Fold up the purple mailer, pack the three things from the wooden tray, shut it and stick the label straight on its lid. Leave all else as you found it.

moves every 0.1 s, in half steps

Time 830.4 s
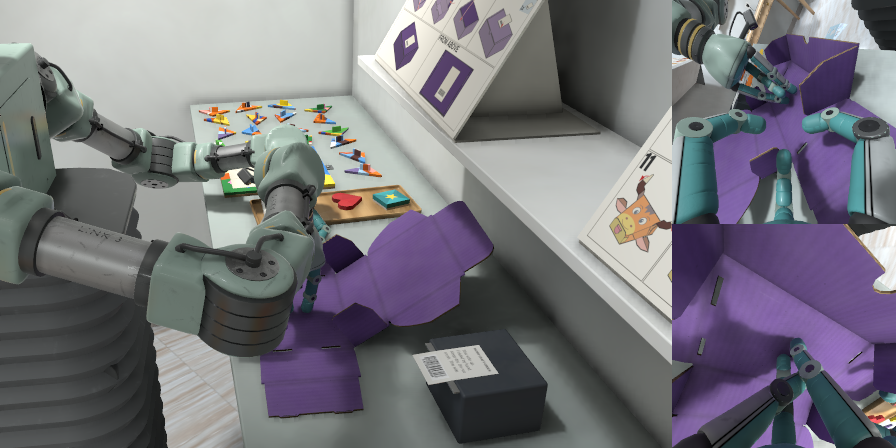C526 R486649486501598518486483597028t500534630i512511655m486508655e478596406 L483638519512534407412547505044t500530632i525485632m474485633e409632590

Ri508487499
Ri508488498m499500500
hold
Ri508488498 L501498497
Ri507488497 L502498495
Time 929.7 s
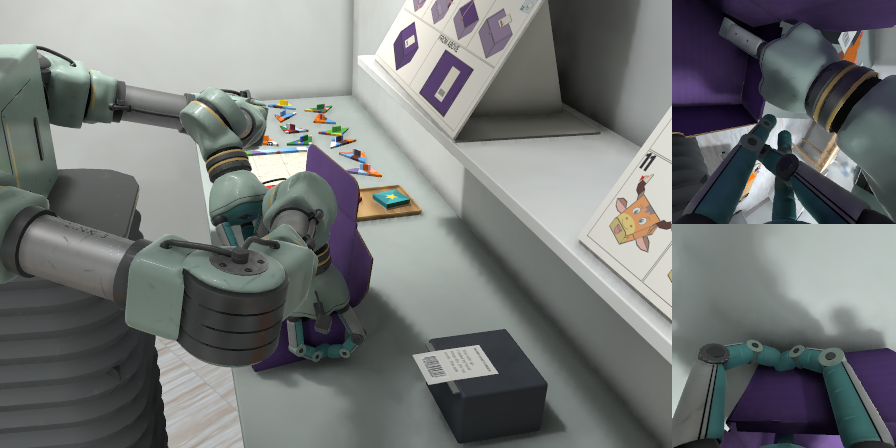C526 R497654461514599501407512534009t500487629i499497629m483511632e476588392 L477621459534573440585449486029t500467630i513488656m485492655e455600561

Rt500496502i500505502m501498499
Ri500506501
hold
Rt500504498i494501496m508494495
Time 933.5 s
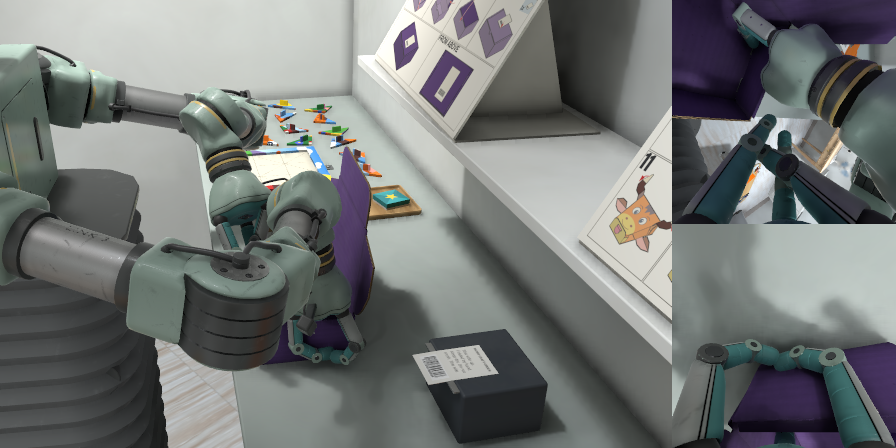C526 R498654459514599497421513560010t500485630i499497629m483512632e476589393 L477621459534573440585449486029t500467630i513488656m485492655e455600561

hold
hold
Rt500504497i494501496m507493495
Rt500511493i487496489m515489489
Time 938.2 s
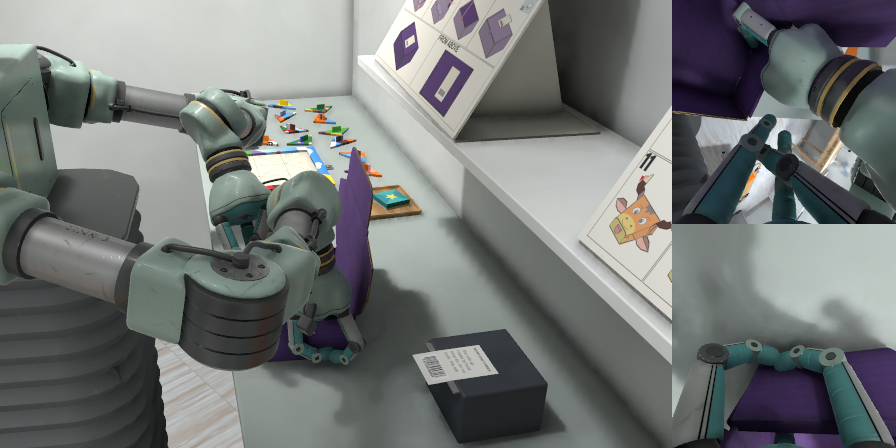C526 R498654459514599497421513560010t500485630i499497629m483512632e476589393 L477621459534573440585449486029t500467630i513488656m485492655e455600561

hold
Rt500501499i496503498m505495497
Rt500508495i489498491m513490491
Rt500514490i483493483m519486484
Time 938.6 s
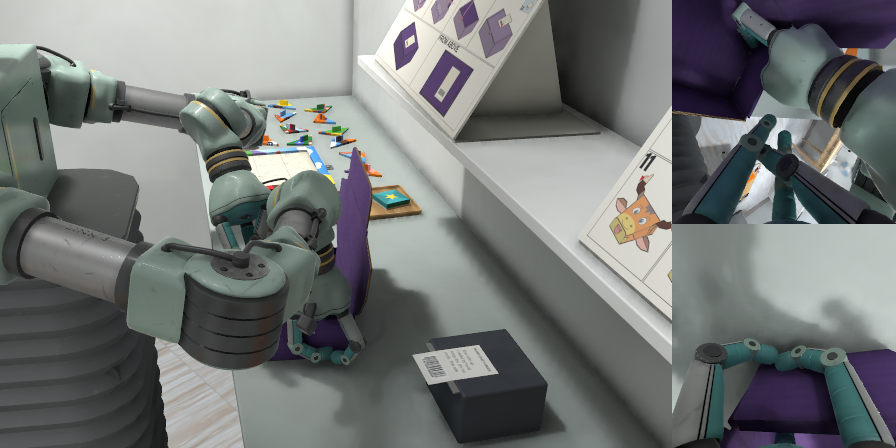C526 R498654459513599497421513560009t500485630i499498629m483512632e476589393 L477621459534573440585449486029t500467630i513488656m485492655e455600561

Rt500512492i484494484m519487485
Rt500506496i488498490m514490490
Rt500502499i493501495m509494494
Rt500497501i498505500m504497498
Rt500496502i500506502m501498499
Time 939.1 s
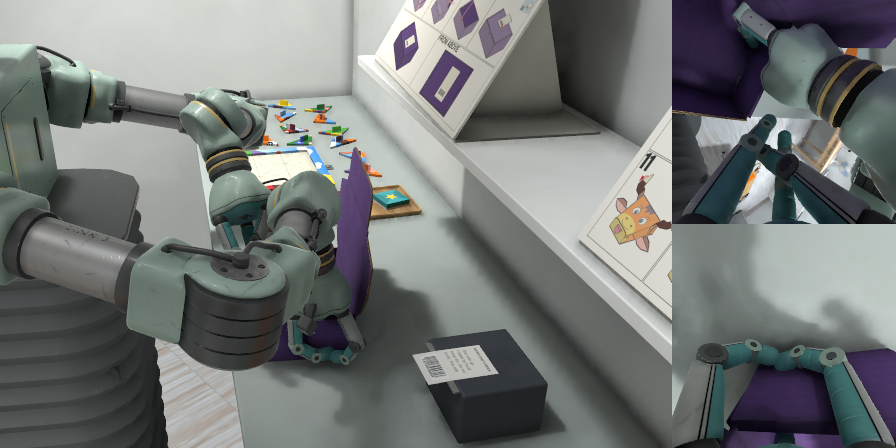C526 R498654459514599497421513560010t500484630i499498629m483512632e476589393 L477621459534573440585449486029t500467630i513488656m485492655e455600561

hold
Ri499504501m502497499
Rt500507496i491499493m511492493
Rt500513492i485494486m518488487
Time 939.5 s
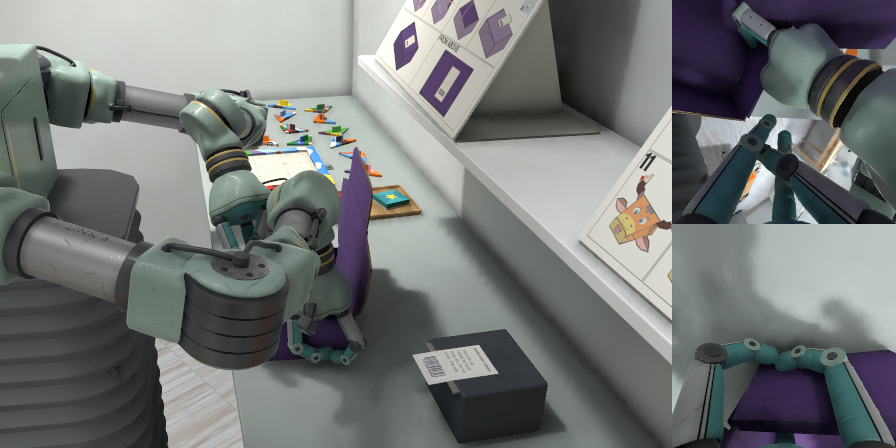C526 R498654459513599497421513560009t500485630i499498629m483512632e476589393 L477621459534573440585449486029t500467630i513488656m485492655e455600561

Rt500514491i483494483m520487484
Rt500507495i487497489m515490489
Rt500502498i492500494m510493493
Rt500498501i497503499m505496497
Rt500496502i500506502m501498499
hold
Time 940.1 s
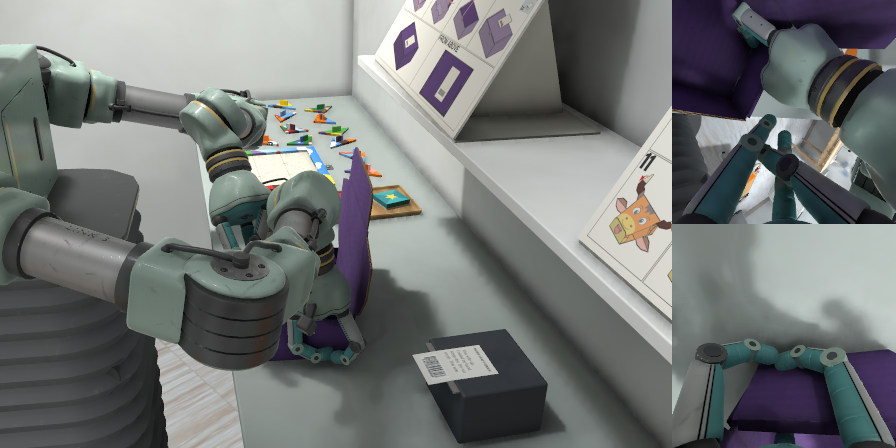C526 R498654459514599497421513560010t500483631i499498629m482512632e476589393 L477621459534573440585449486029t500467630i513488656m485492655e455600561

hold
Rt500506497i492499495m510492494
Rt500512492i485494486m517488487
Rt500514491i483493483m520487484
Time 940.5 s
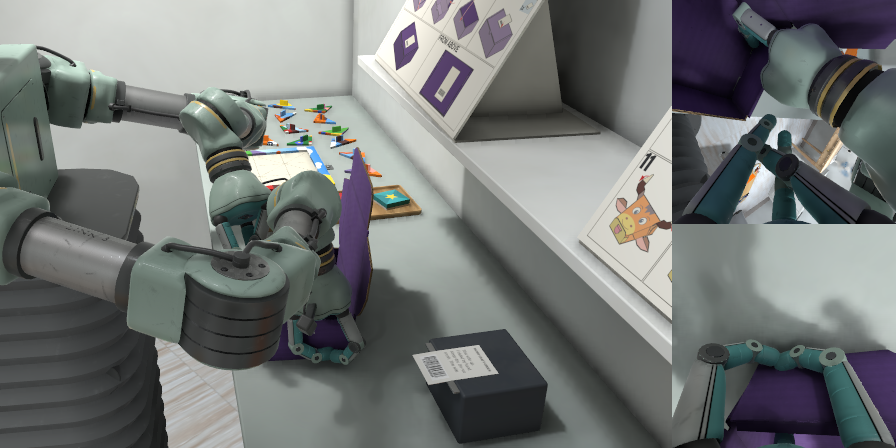C526 R498654459513599497421513560009t500487629i499497629m482511632e476589393 L477621459534573440585449486029t500467630i513488656m485492655e455600561

Rt500509494i485496487m517489487
Rt500504497i490499492m513492492
Rt500499500i495502497m507495496
Rt500495502i500506502m502498499
hold
Rt500498501
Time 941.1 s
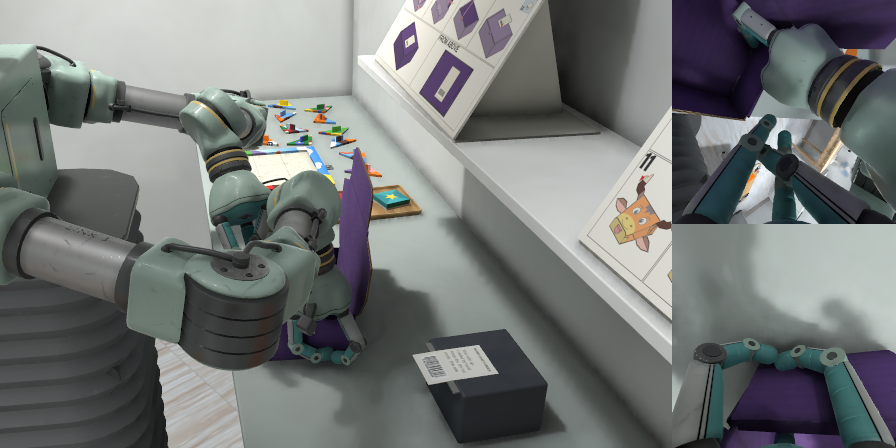C526 R498654459514599497421513560011t500483631i500498630m482512632e476589393 L477621459534573440585449486029t500467630i513488656m485492655e455600561

Rt500503499i495502498m506495497
Rt500510494i488497490m513490490
Rt500515490i483493483m520487484
Rt500512492
Rt500507496i488497490m515491490
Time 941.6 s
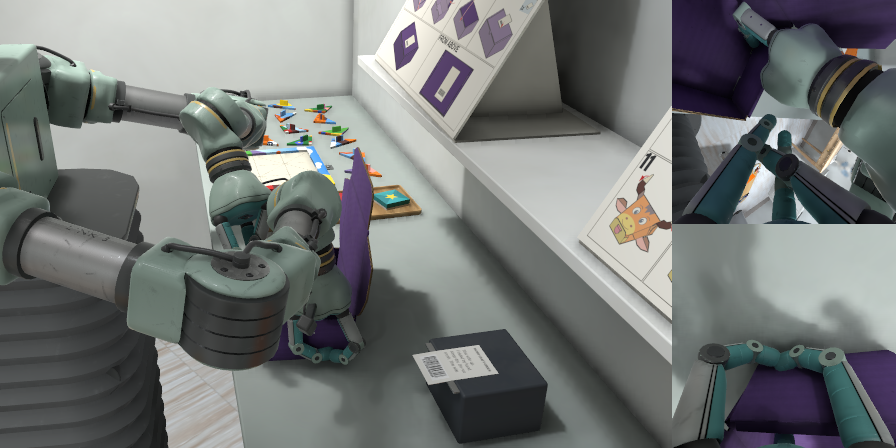C526 R498654459514599497421513560009t500486630i499497629m483511632e476589393 L477621459534573440585449486029t500467630i513488656m485492655e455600561

Rt500502499i492501495m510494494
Rt500498501i497504500m505497498
Rt500496502i500506501m502498499
hold
Ri499505501
Rt500506496i491499494m510492493
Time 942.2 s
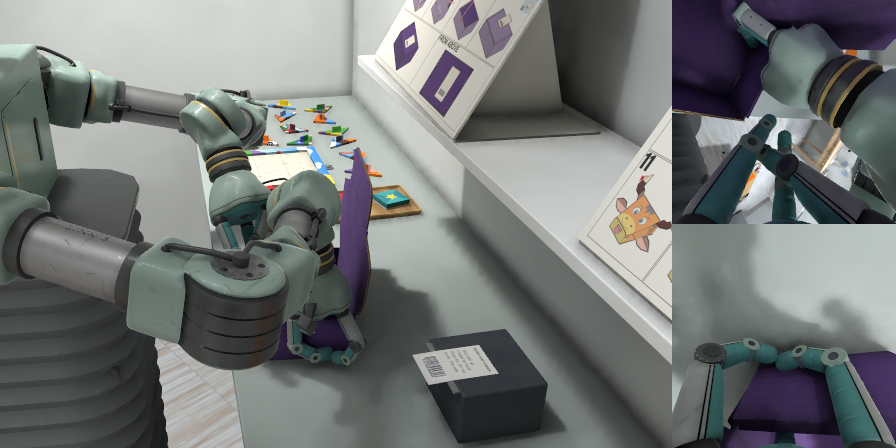C526 R498654459514599497421513560010t500483631i500499630m483512632e476589393 L477621459534573440585449486029t500467630i513488656m485492655e455600561

Rt500513492i485494486m517488487
Rt500514491i483493483m519487484
Rt500508495i486497488m516490488
Rt500503498i491500494m511493493
Rt500498501i496503499m506496497
Rt500495502i500505501m501498499
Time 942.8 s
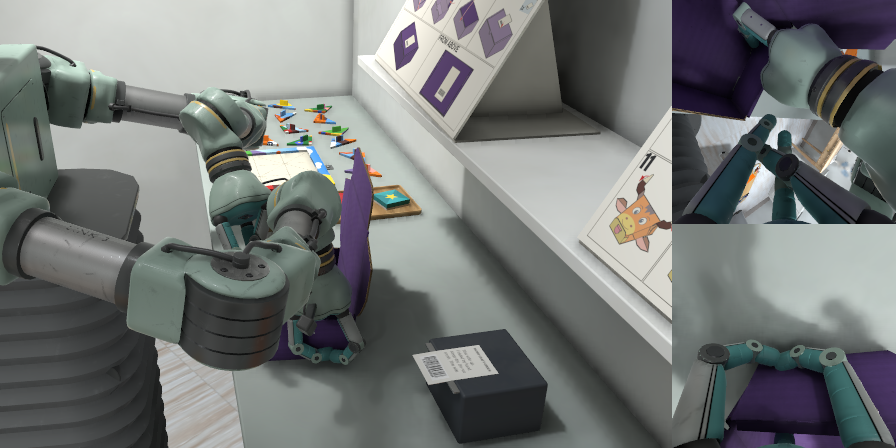C526 R498654459514599497421513560009t500486630i499497629m483511632e476589393 L477621459534573440585449486029t500467630i513488656m485492655e455600561

hold
Rt500498501i499505501
Rt500506496i491499494m510493493
Rt500509495i490498493m512492492
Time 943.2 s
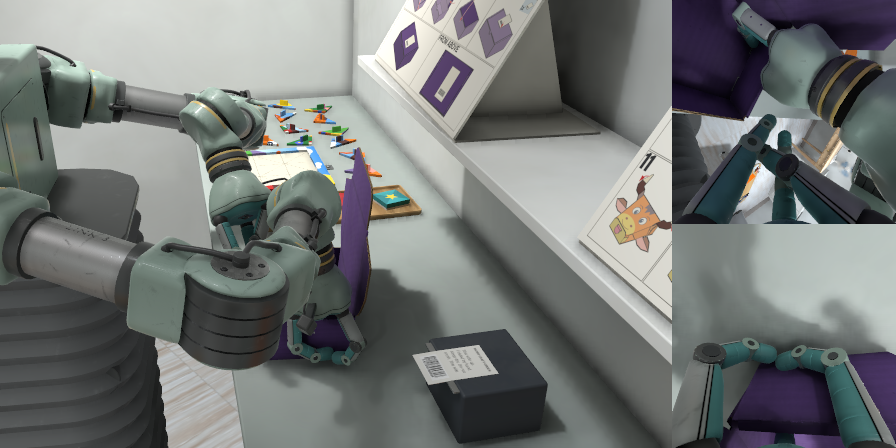C526 R498654459513599497421513560010t500483631i499499629m482512632e476589393 L477621459534573440585449486029t500467630i513488656m485492655e455600561

Rt500502498i501503498m506495495
Rt500490502i517514503m498500499
Rt500483505i524518504m493502501
Rt500486504i523517504m491502502
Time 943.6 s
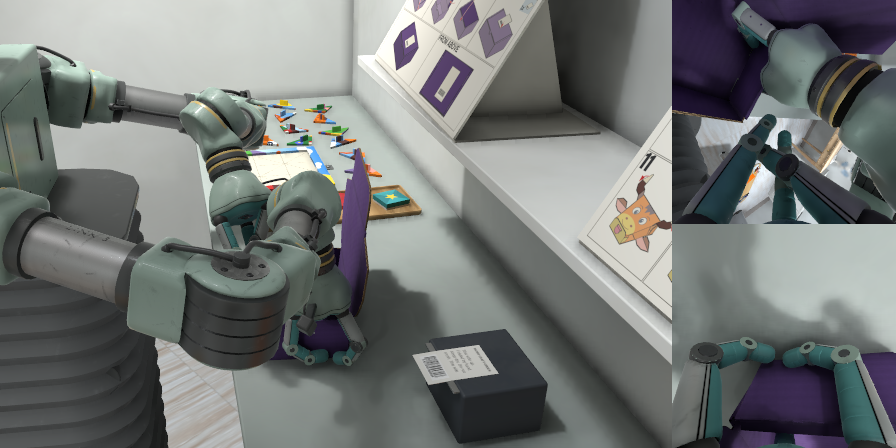C526 R498654459514599497421513560023t500477632i511507631m481512631e476589393 L477621459534573440585449486029t500467630i513488656m485492655e455600561

Rt500493501i517511501m493503502
Ri507503500m495502501
Rt500501499i501500500
R498496501i499498500m497501501
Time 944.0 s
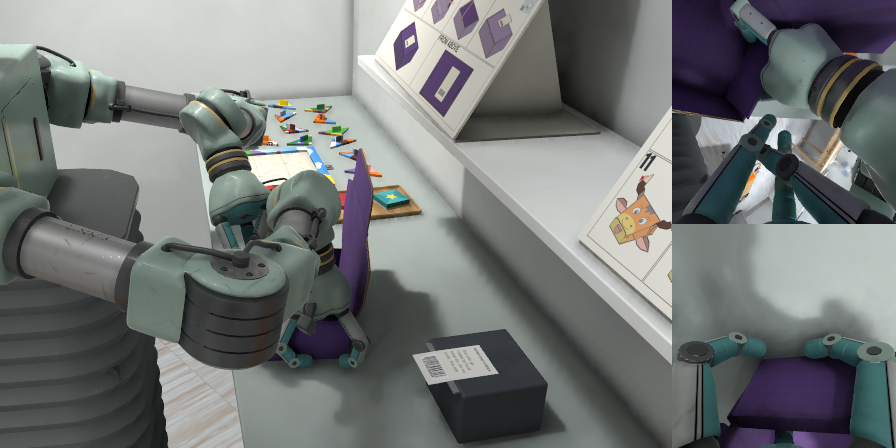C526 R498654459514599497421513560044t500470633i526516632m475514632e476589393 L477621459534573440585449486029t500467630i513488656m485492655e455600561

R496494502500496500500
R496492502502490499500m499500501
R496492505502482499500t500501500i499499500m500500501
R494490505502476499500
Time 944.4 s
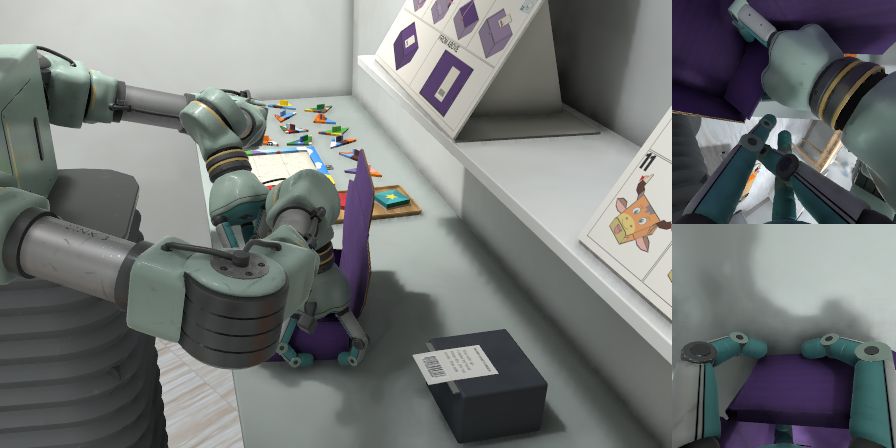C526 R498653460514599498418513556043t500471632i525515632m473515633e476588392 L477621459534573440585449486029t500467630i513488656m485492655e455600561

R494488505502474499500m502499500
R492488506502474499500
R494490505503476501500t500501500i499499500m500501500
R493492504501482502500t500503499i496498499m503499499
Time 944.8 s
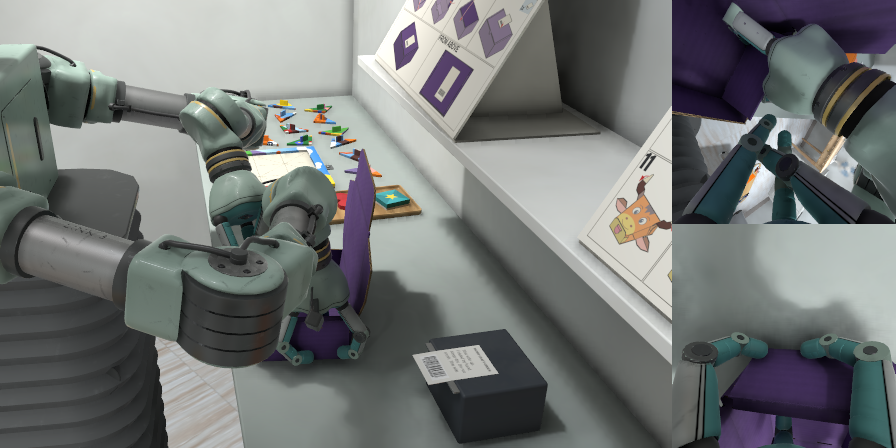C526 R497652461514599501411512545041t500472632i524514632m473515633e476587391 L477621459534573440585449486029t500467630i513488656m485492655e455600561

Rt500504499i495497498m505498498
R496494502500494500500t500502499i497498498m504498498
R498496501t500502500
Ri499500501m501500499
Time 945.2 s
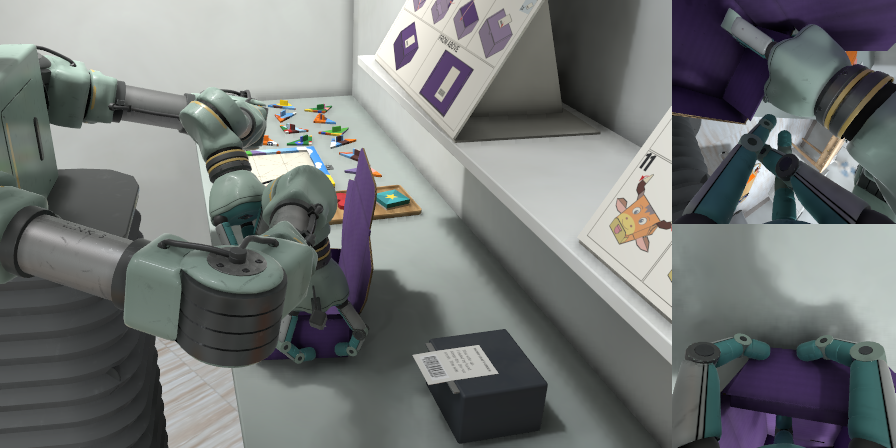C526 R497651461514599502409512540036t500475632i521512630m475514633e476587391 L477621459534573440585449486029t500467630i513488656m485492655e455600561

Rt500501500i500500501
Ri501501501m500500499
R496498502i499500500m502499499
R492500502497504499500t500503499i497498499m504498498
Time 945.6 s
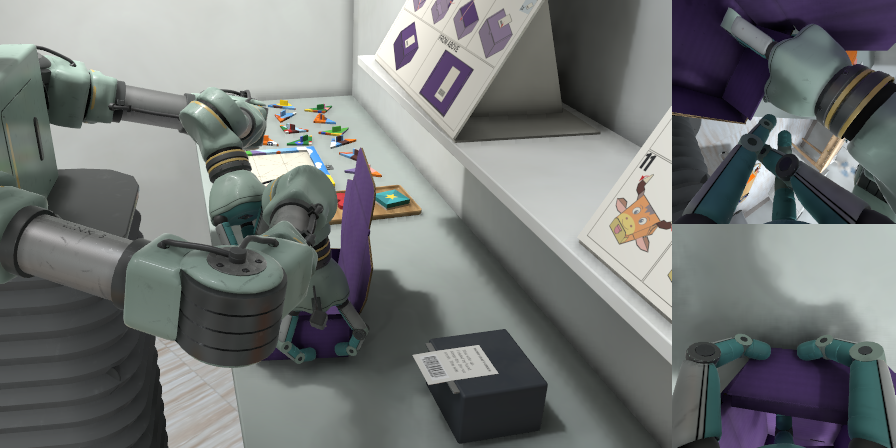C526 R497651461514599502409512540036t500475632i521512632m475514632e476587391 L477621459534573440585449486029t500467630i513488656m485492655e455600561

R487500502496506500500
Rt500504499i496498499m505497498
R493498499m505497498
R496498497t500503499i497499499
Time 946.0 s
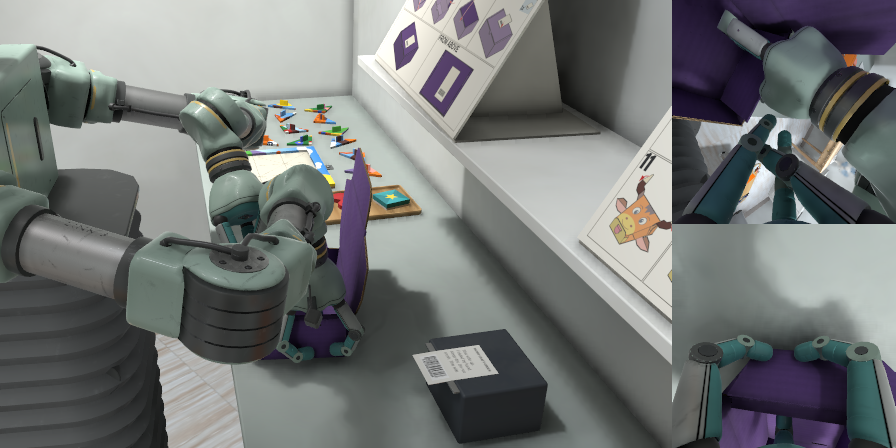C526 R496652461514599500410512542030t500478632i518510631m477514632e477587392 L477621459534573440585449486029t500467630i513488656m485492655e455600561

Rt500503499i497499499m505497498
R497498495t500503499i497499499m505497498
Rt500503499i497499499
Ri497499499m505497498
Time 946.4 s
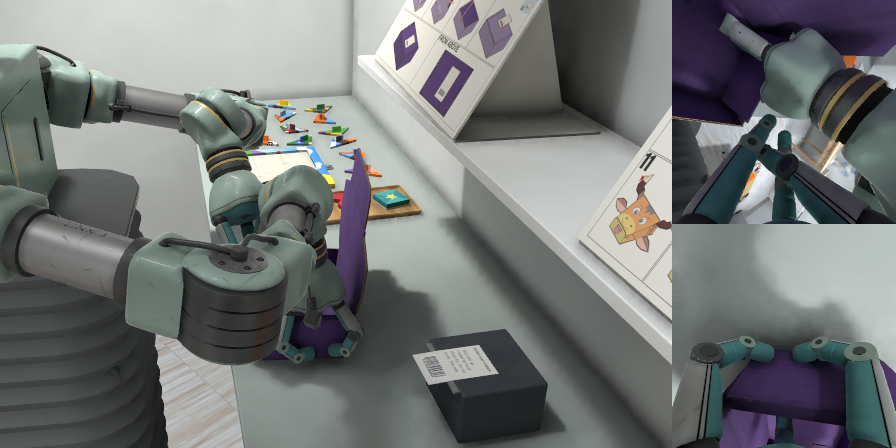C526 R496652460514599500410512542028t500479631i517509631m478513632e476587392 L477621459534573440585449486029t500467630i513488656m485492655e455600561

R498498496
hold
hold
R498496501
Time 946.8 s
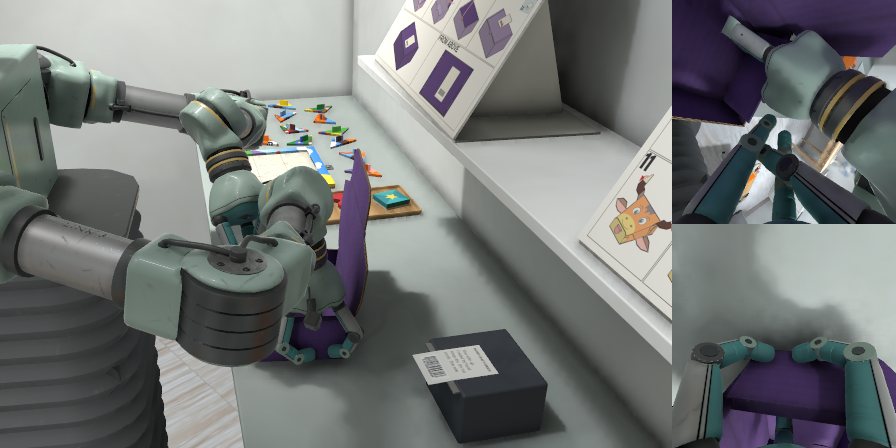C526 R496652460514599500410512542027t500480631i517509631m478513632e476587391 L477621459534573440585449486029t500467630i513488656m485492655e455600561

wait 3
R495498498
R491498496t500504499i496498498m507496497
R488498495t500505498i494497497m509495496
Rt500506497i493497496m510494495
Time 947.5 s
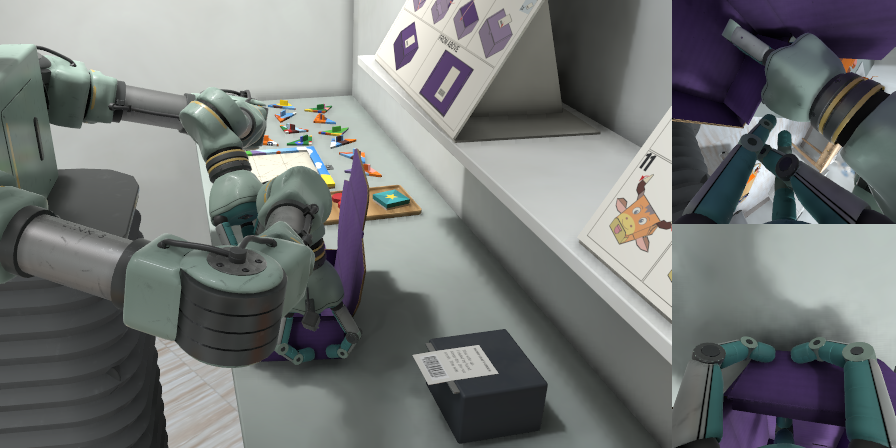C526 R495652459514599500410513542025t500481631i515508630m479513632e476587391 L477621459534573440585449486029t500467630i513488656m485492655e455600561

Ri494498497
Rt500505497i494498497m510493494
Rt500505498m511493494
R498496501i494499498
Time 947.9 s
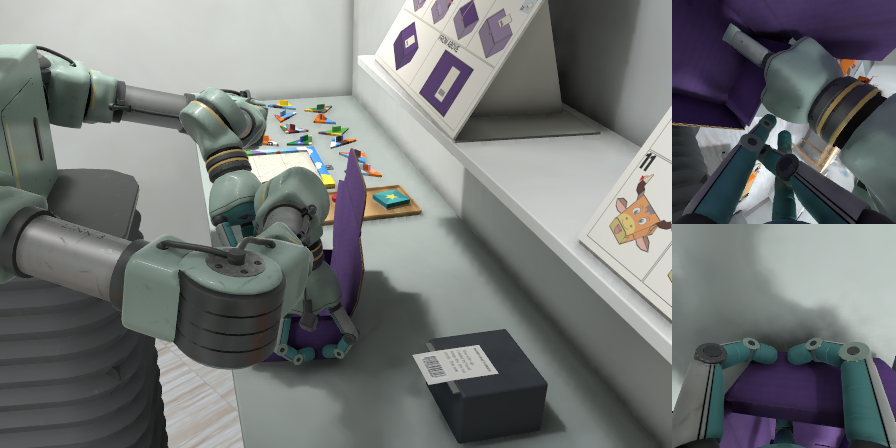C526 R495652459514599500410512543021t500483630i513505629m479513632e476587390 L477621459534573440585449486029t500467630i513488656m485492655e455600561

hold
hold
hold
Rt500505497i493499496m513492492
Rt500508495i490498494m516490489
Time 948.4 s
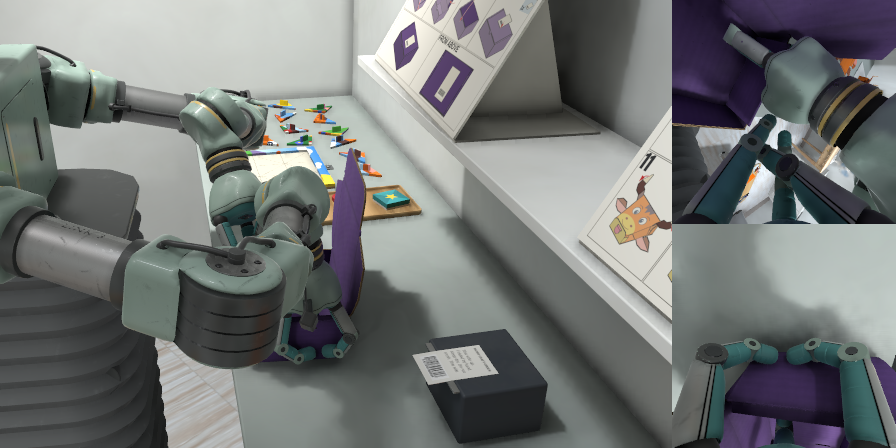C526 R495652459514599500410512542019t500484630i512505629m480512632e476587390 L477621459534573440585449486029t500467630i513488656m485492655e455600561

hold
Rt500509495i489498494m518489488
Rt500507497i491500497m517489489
Ri492501497
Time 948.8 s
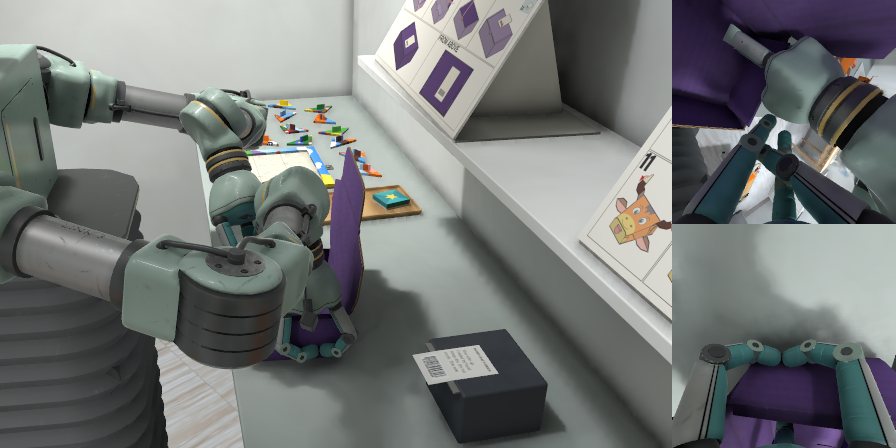C526 R495652459514599500410512542015t500487630i509502628m480513632e476587390 L477621459534573440585449486029t500467630i513488656m485492655e455600561

Rm517488488
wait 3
Ri493503497
hold
Rm517487487
hold
Ri492504497
R498498501499502498500
hold
Ri492505498m517486486
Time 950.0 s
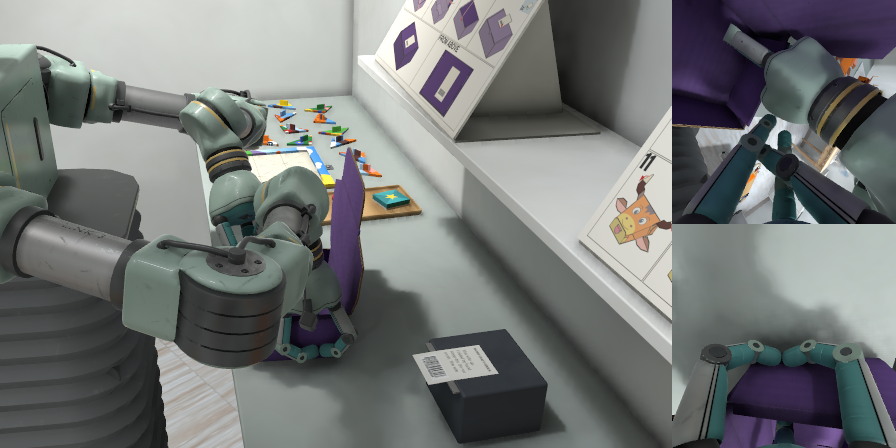C526 R495652459514599499411513543014t500488630i509502628m480513633e476587391 L477621459534573440585449486029t500467630i513488656m485492655e455600561

R498498501500500500500i491505497m518486485
Rt500506495i491504496m519485483
Rt500507495i490504496m520484482
R497496499503500501500
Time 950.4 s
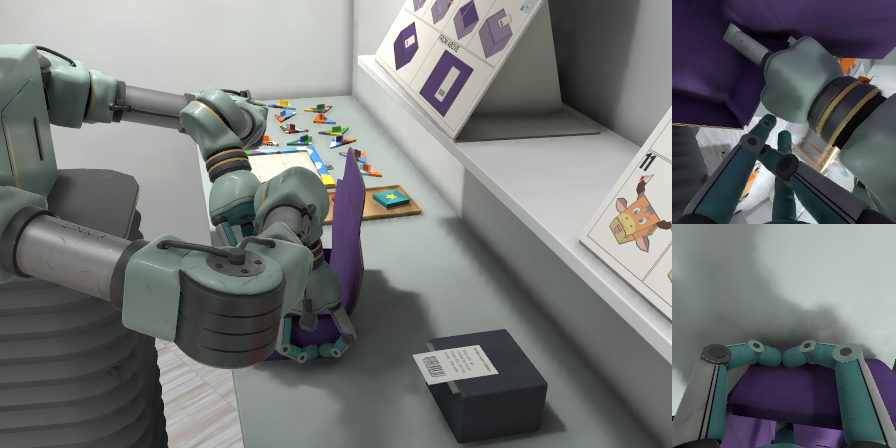C526 R495652459514599500410513543013t500488630i508502628m480512632e476587391 L477621459534573440585449486029t500467630i513488656m485492655e455600561

R494498501516494501500m521485482
R488500504533490503500t500506496m521485481
R490502503545488504500i491505497m522485481
R494500501547490503500t500505497
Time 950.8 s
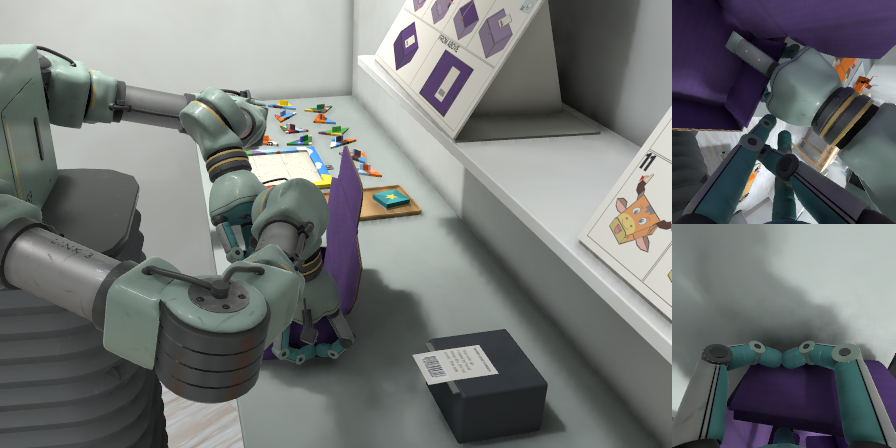C526 R494652460512598516408504540012t500490629i507502627m480511632e473591384 L477621459534573440585449486029t500467630i513488656m485492655e455600561

R497498499545492504500m523485479
R497498499540494504500t500503499i493507499m521486482
R499498498530496502500t500501500i495508500m519488484
R500498500516498501500m520487483
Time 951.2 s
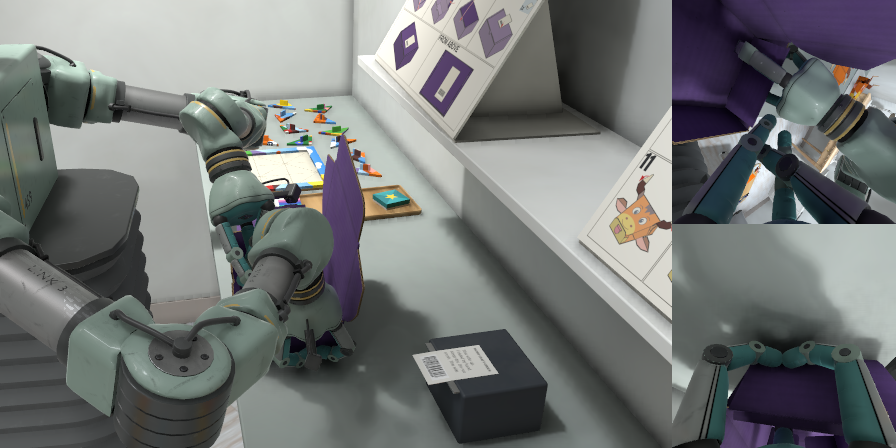C526 R493652460509593535407495537012t500489629i508502628m480511632e466598374 L477621459534573440585449486029t500467630i513488656m485492655e455600561

R498496501497500499500m521487482
R497496504480504497500
R497494504467506497500 L496498502
R496494505459506494500
